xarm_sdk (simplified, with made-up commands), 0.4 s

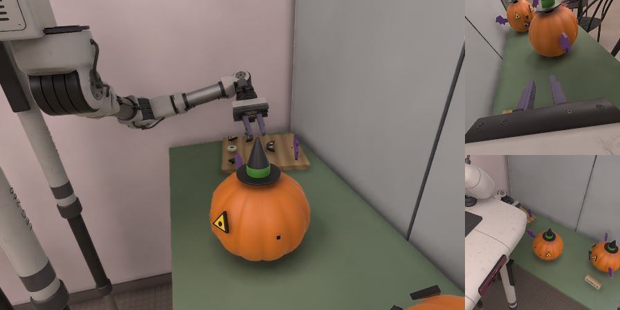R 683 69 148, -18 -86 -48, -97 22 -4, 29. Base. Camera 344 -637 476, 30 84 -46, 93 -37 -6
arm.set_servo_cartesian([682.8, 69.1, 148.0, -175.3, -61.0, -107.0])
arm.set_gripper_position(225)
base.move(0.0, 0.0, 0.0)

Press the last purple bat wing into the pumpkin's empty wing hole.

arm.set_servo_cartesian([759.2, 75.8, 152.6, -176.8, -44.2, -108.8])
arm.set_gripper_position(248)
base.move(0.0, -0.1, 0.0)
